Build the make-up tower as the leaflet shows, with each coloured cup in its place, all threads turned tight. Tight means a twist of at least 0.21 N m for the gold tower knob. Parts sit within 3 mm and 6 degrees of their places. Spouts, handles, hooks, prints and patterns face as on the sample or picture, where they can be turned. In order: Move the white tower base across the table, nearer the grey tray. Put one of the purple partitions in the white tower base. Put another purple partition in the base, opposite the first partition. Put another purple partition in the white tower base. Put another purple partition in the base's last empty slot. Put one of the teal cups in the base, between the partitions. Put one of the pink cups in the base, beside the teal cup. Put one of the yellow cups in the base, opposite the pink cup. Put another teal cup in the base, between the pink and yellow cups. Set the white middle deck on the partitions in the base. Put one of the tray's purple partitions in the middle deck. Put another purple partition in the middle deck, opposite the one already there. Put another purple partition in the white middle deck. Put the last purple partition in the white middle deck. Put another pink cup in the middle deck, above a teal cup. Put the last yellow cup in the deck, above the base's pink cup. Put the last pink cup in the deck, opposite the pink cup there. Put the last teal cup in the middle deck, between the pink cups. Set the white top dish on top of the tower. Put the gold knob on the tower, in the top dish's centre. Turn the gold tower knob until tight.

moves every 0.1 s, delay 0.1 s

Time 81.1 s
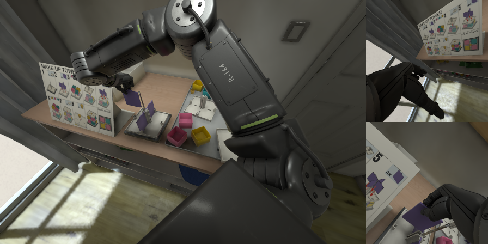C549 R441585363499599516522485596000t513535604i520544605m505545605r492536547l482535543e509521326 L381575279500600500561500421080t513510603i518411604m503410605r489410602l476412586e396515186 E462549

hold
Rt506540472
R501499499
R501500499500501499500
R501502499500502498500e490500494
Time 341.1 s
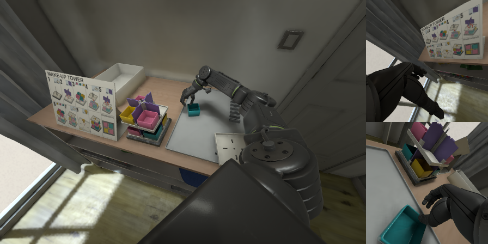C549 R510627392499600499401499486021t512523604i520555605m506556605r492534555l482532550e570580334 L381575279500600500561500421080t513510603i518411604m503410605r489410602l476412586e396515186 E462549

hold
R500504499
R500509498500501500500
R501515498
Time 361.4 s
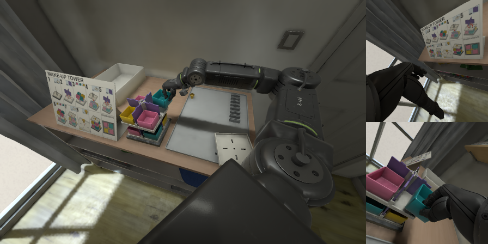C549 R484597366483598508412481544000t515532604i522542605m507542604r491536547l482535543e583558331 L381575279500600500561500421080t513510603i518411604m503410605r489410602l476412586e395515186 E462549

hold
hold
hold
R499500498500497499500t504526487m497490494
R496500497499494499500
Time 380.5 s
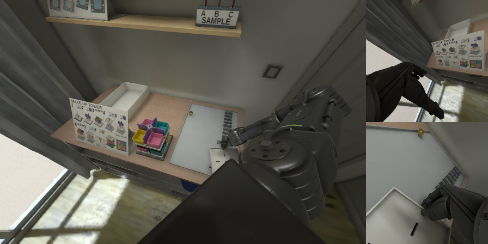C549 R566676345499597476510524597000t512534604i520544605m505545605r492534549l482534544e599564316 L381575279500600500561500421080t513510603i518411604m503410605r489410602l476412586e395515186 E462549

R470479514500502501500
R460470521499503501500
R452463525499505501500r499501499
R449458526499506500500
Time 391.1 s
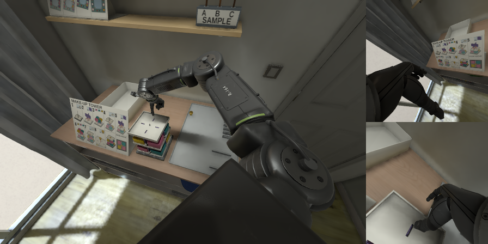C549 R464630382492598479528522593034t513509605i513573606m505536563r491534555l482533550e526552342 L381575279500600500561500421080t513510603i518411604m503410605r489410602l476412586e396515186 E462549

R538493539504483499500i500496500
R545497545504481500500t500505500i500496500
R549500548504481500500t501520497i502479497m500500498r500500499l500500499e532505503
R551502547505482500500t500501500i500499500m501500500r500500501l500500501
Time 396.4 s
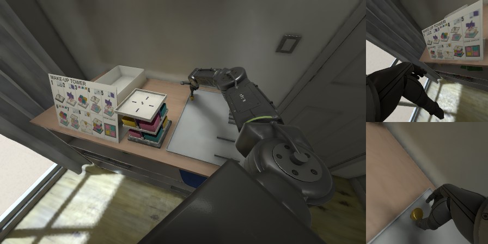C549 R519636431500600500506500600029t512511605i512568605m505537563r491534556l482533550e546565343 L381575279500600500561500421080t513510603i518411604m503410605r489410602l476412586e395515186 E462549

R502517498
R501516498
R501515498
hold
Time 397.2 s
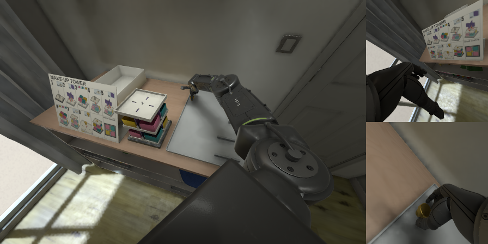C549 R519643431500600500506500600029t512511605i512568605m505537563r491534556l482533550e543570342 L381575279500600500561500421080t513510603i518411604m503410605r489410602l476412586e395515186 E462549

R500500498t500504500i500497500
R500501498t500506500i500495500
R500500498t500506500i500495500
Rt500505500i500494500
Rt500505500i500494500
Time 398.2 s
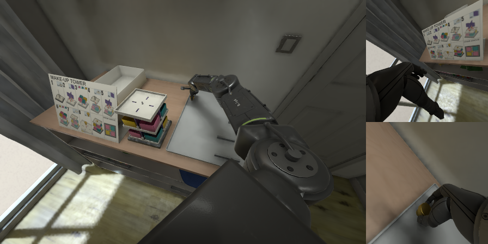C549 R519644430500600500506500600017t512519605i513559606m505536562r491534555l482533550e544570342 L381575279500600500561500421080t513510603i518411604m503410605r489410602l476412586e395515186 E462549

R499473496500496500500l501500498
R497470492500493500500t501516496i501485496m500500497r500500498l501500498
R491468484501486500500i502485496m500500497r500500498
R484465476501481500500t502516496r500500498l500500498e534469497
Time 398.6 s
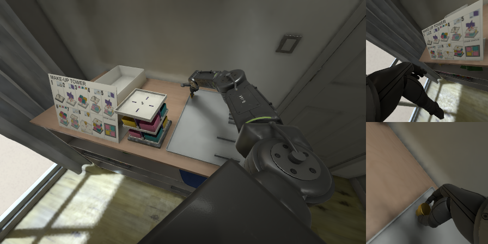C549 R519636429500600500501500600015t512520604i512558605m505536559r492534553l483533547e550563342 L381575279500600500561500421080t513510603i518411604m503410605r489410602l476412586e395515186 E462549

R479462468501477500500
R476459463500475500500m500500497r500500498l500500498
R475457460500474500500
R475456459500473500500
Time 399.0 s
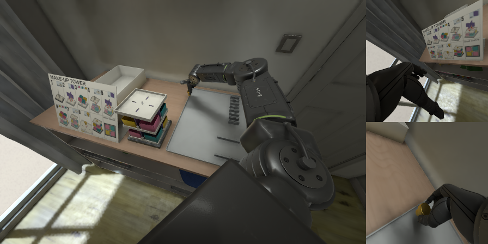C549 R512624420501600502477499597015t513520604i513558605m505537556r492534550l482533545e562554340 L381575279500600500561500421080t513510603i518411604m503410605r489410602l476412586e395515186 E462549

R476457459501473500500m500501498r500501498l500501498
R477458460500473500500
R477458461500474500500e517488492
R477460463500474500500e513489493
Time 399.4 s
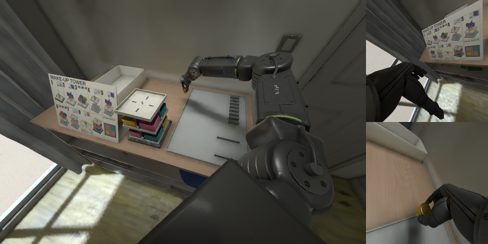C549 R504610408500600503449498586016t513520604i513558605m505537553r492535548l482534544e571550337 L381575279500600500561500421080t513510603i518411604m503410605r489410602l476412586e395515186 E462549

R477461464500473500500r500501499l500501499e508489495
R478463465500473500500
R478465466499473500500
R478467466499473500500
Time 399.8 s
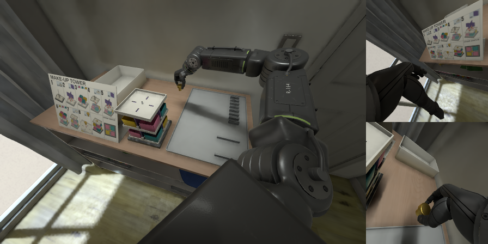C549 R497598397500600503427498568016t513520604i513558605m505538553r492535548l482535543e574546335 L381575279500600500561500421080t513510603i518411604m503410605r489410602l476412586e395515186 E462549

R477469467499473500500
R476472468499474500500
R476474470499474500500
R475477471499474500500
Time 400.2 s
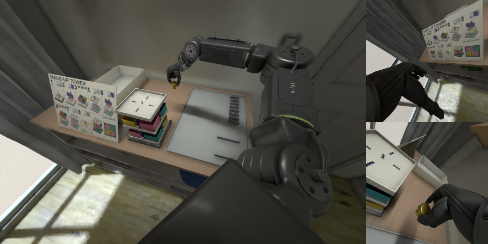C549 R489589387499600502410498544016t513520604i513558605m505538553r492535547l482535543e572545335 L381575279500600500561500421080t513510603i518411604m503410605r489410602l476412586e395515186 E462549

R474480471499473500500
R473483471499473500500e479492507
R472487472499474500500
R470490473499474500500
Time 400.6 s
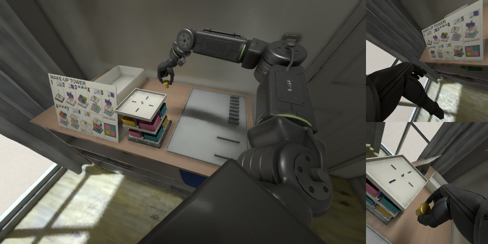C549 R481583378499600501401499516016t513520604i513558605m505538553r492535547l482535543e567543337 L381575279500600500561500421080t513510603i518411604m503410605r489410602l476412586e395515186 E462549

R469494472499474500500
R467497472499474500500
R465501471499474500500
R464505471500475499500e462501507
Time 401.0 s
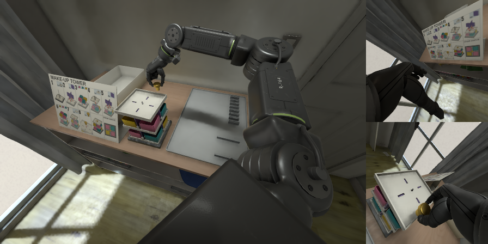C549 R471581370499600500401499487016t513520604i513558605m505538553r492535547l482535543e557543340 L381575279500600500561500421080t513510603i518411604m503410605r489410602l476412586e395515186 E462549

R466508473500477500500e462501506
R469509475500480500500
R476508479500484500500
R483506484500488500500
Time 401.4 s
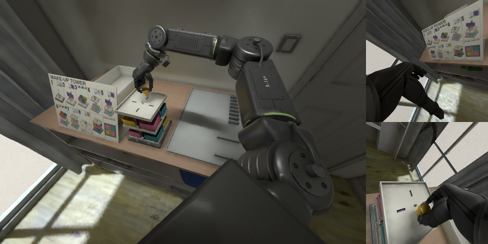C549 R460583361500600500407500462016t513520604i513558605m505538553r492535547l482535543e547543342 L381575279500600500561500421080t513510603i518411604m503410605r489410602l476412586e396515186 E462549

R491504490
hold
hold
hold
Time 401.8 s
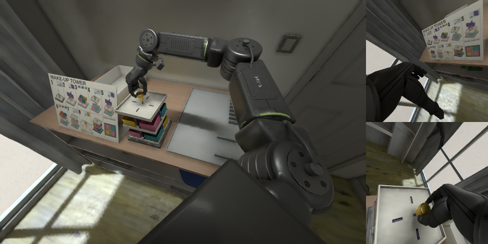C549 R456585358500600500411500455016t513520604i513558605m505538553r492535547l482535543e544544342 L381575279500600500561500421080t513510603i518411604m503410605r489410602l476412586e396515186 E462549

hold
hold
hold
R502499500
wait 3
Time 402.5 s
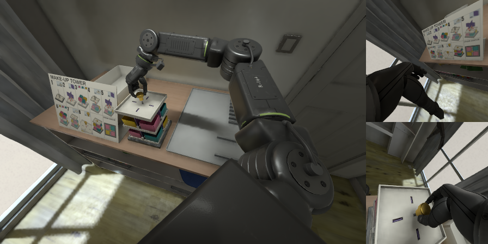C549 R456585358500600500411500455016t513520604i513558605m505538553r492535547l482535543e544544342 L381575279500600500561500421080t513510603i518411604m503410605r489410602l476412586e396515186 E462549

hold
R501501499
R500503500
R500504500
R500505500
R500505500
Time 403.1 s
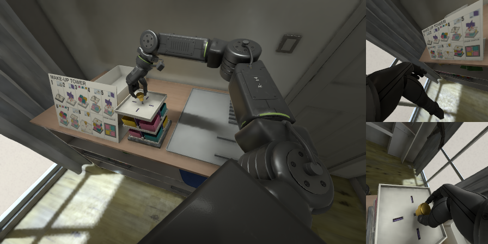C549 R456586359500600500411500455016t513520604i513558605m505538553r492535547l482535543e544544342 L381575279500600500561500421080t513510603i518411604m503410605r489410602l476412586e396515186 E462549

R500506500
R500506499
R501506499
R501506499
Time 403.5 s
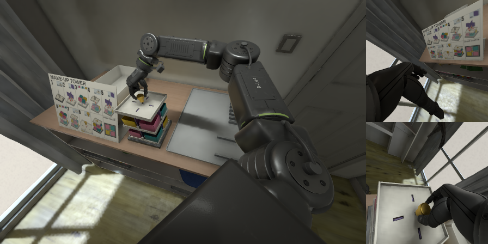C549 R456588359500600500411500455016t513520604i513558605m505538553r492535547l482535543e543545342 L381575279500600500561500421080t513510603i518411604m503410605r489410602l476412586e396515186 E462549

R501506499
R501506499t503516496r499501499
R501506499
R501504499
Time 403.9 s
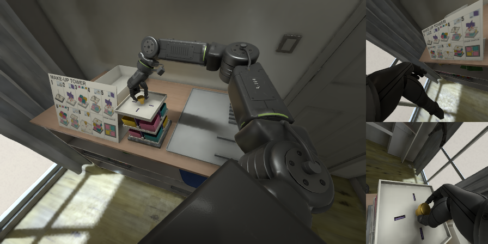C549 R456590359500600500411500455016t514519605i513558605m505538553r491536547l482535543e544546342 L381575279500600500561500421080t513510603i518411604m503410605r489410602l476412586e396515186 E462549

R501499499
hold
hold
hold
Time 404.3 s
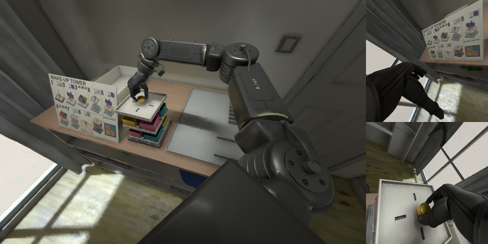C549 R456590359500600500411500455016t514519605i513558605m505538553r491536547l482535542e544546342 L381575279500600500561500421080t513510603i518411604m503410605r489410602l476412586e396515186 E462549

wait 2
R500499499500505500500
R500500500500525500500
R501500500500546500500
R501500499500562500500
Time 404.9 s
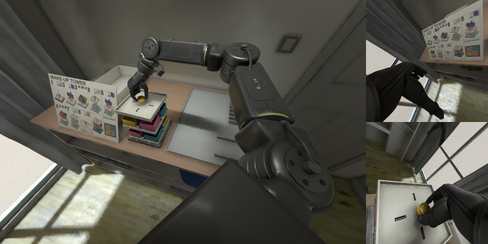C549 R456590359501600500405501468016t514519605i513558605m505538553r491536547l482535542e547544342 L381575279500600500561500421080t513510603i518411604m503410605r489410602l476412586e396515186 E462549

R501500499500568501500
R501500499500570501500t500516496
R500500499500571502500
R500499499501572502500
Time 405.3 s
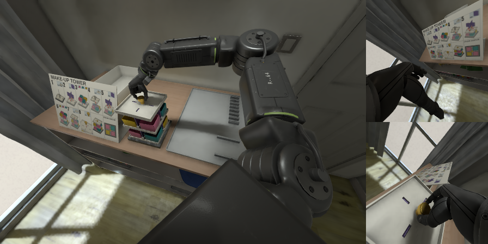C549 R456591359502600499408502540016t513520604i513558605m505538553r491536547l482535542e550535339 L381575279500600500561500421080t513510603i518411604m503410605r489410602l476412586e395515186 E462549

R500499500501573501500
R501499501502573501500
R501499500502568500500
R501499500502548500500
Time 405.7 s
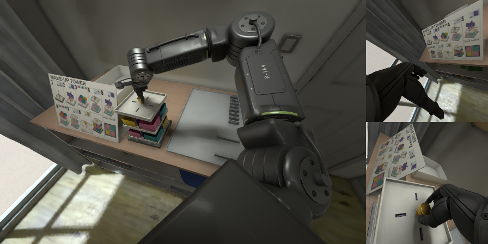C549 R456590359500600498465501594016t512520604i513558605m505538553r491536547l482535542e537529338 L381575279500600500561500421080t513510603i518411604m503410605r489410602l476412586e396515186 E462549

R501499500501527500500
Rt504516496
hold
hold
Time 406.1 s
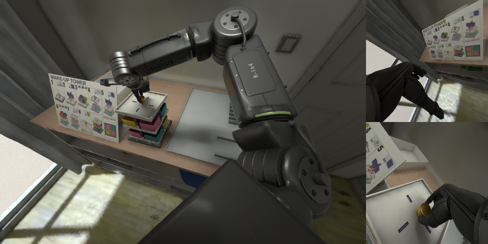C549 R456590359499600500496500600016t512519605i513558605m505538553r491536547l482535542e532528337 L381575279500600500561500421080t513510603i518411604m503410605r489410602l476412586e396515186 E462549

Re496496498
Re495490495
Re492483491
Re490477487
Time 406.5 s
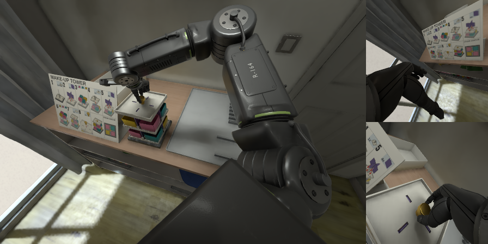C549 R456590359499600500497500600016t513519605i513558605m505538553r491536547l482535542e531526336 L381575279500600500561500421080t513510603i518411604m503410605r489410602l476412586e396515186 E462549

Re490478487
hold
hold
hold
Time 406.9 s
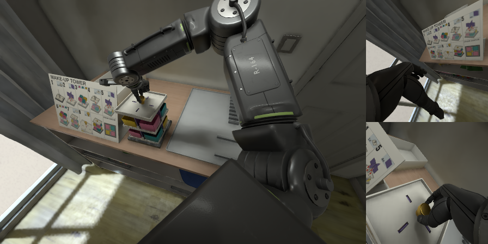C549 R456590359499600500497500600016t513519605i513558605m505538553r491536547l482535542e529520333 L381575279500600500561500421080t513510603i518411604m503410605r489410602l476412586e396515186 E462549

hold
hold
R501500499500499499500t502510498i501491498
R500500499501495499500t500502500i500498500
R500500499500478499500t500499500i500501500
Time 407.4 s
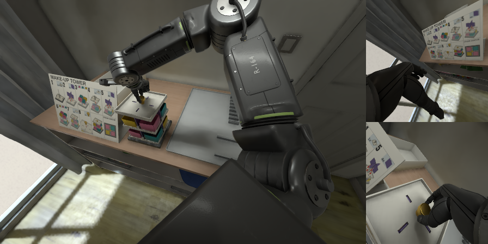C549 R456590359500600500496500600016t513519605i513558605m505538553r491536547l482535542e529520332 L381575279500600500561500421080t513510603i518411604m503410605r489410602l476412586e396515186 E462549

R501500499500458499500t500498500i500501500e536517513
R502500499500443500500t500498500i500502500
R503500499500436500500t500497500i500502500
R503499499500433501500t500496500i500505500m500499503r500499502l500499502
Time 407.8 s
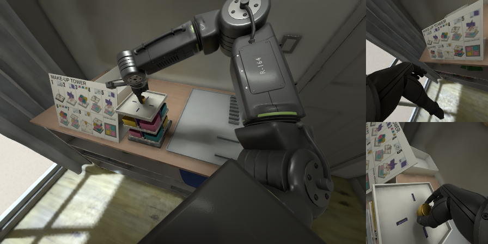C549 R456591359502600499454501589020t513517605i513561606m505538553r491536547l482535542e542525336 L381575279500600500561500421080t513510603i518411604m503410605r489410602l476412586e396515186 E462549

R502499499501433501500i500504500m500500505r500499503l500499503
R501498500501433502500t500498500m500500505r500498506l500498505
R501498501500433502500m500500505l500500503
R501498501500432502500m500500504r500500503l500500502
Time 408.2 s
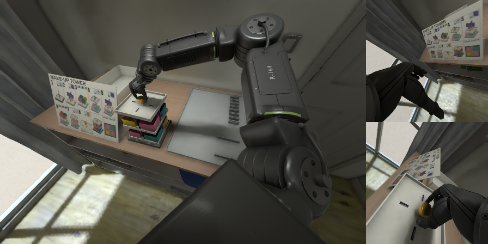C549 R456591358503600500406502534025t513513605i513565606m505537558r491534551l481533546e550535340 L381575279500600500561500421080t513510603i518411604m503410605r489410602l476412586e395515186 E462549

R501498500499432502500m500499504r500500502l501500501e481534510
R501499499499432502500m500500502l501500501
R500498498499435503500r500499502l501500501e457518505
R500499498499452503500r500500502l500500501
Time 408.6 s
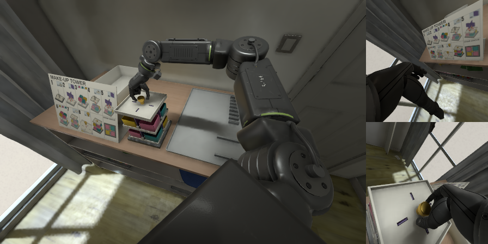C549 R456591359502600501408502461025t513513605i513565606m505537562r491534554l482533548e543545342 L381575279500600500561500421080t513510603i518411604m503410605r489410602l476412586e395515186 E462549

Rl500500501
Rl500500501
hold
R502499499500499500500
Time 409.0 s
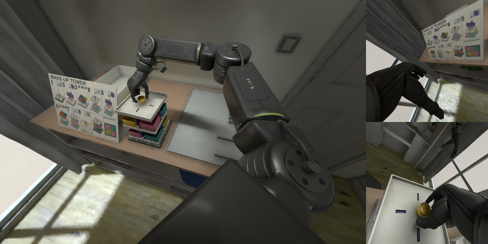C549 R456591359499600500425499434025t513513605i513565606m505537562r491534555l482533549e538546342 L381575279500600500561500421080t513510603i518411604m503410605r489410602l476412586e396515186 E462549

Rl501500501
hold
hold
R500499499500501499500t500506500i500494500
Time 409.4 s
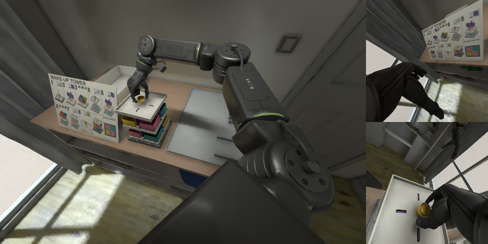C549 R456590359499600500426499433025t513513605i513565606m505537562r491534556l482533550e538546342 L381575279500600500561500421080t513510603i518411604m503410605r489410602l476412586e396515186 E462549

R500499499500502499500
R500499499500502499500i500494500
R501500499500503499500t500505500i500494500
R501500499500515499500t500503499i500496499
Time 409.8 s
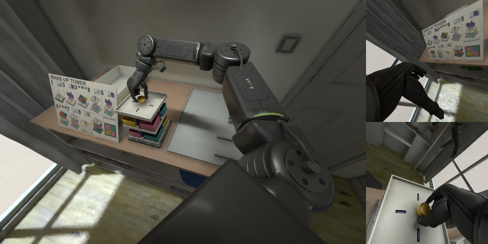C549 R456590359500600500424500435018t513518605i513560606m505537562r491534556l482533550e538546342 L381575279500600500561500421080t513510603i518411604m503410605r489410602l476412586e396515186 E462549

R501500499500536499500t500510498i501490498m500500499r500500498l500500499
R501500500501556500500t501517495i502484495m500500497l500500498
R501499499501568501500t502519495i502482494r500500497
R501499499500572502500i502481494m500500497l501500498
